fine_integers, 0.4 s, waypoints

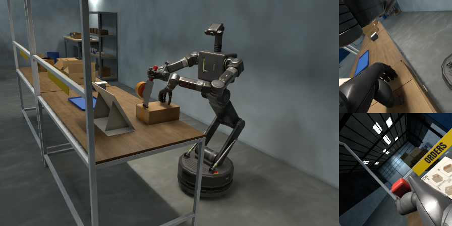R 651 12 1152, 54 84 11, 79 -54 29, 0, tips 15 59 98, 20 34 73, 4 33 73, -9 29 72, -22 36 96. L 490 -33 899, 1 0 -100, 8 100 0, 52, tips 15 -13 125, 21 -80 125, 4 -80 125, -13 -81 122, -27 -83 109. Base. Camera 1749 1499 1491, -61 -72 -32, -77 63 5
65072,1173,115158,-14428,-10920,-18955,0,1527,5851,9767,1970,3409,7281,449,3344,7294,-912,2862,7238,-2224,3559,9638,49004,-3292,89910,1293,31324,-25,5203,1456,-1340,12467,2080,-8048,12547,404,-8038,12531,-1256,-8096,12161,-2721,-8276,10950,0,0,0

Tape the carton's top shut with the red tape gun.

61284,1532,114577,-14120,-11121,-19287,0,1995,7749,7214,1981,3571,6984,558,3386,7017,-902,2916,6558,-2156,3511,9598,50420,-475,91623,1314,31367,11,5382,1402,-1248,12404,2101,-8005,12473,305,-8136,12530,-1258,-8103,12154,-2727,-8260,10953,13,-1,0
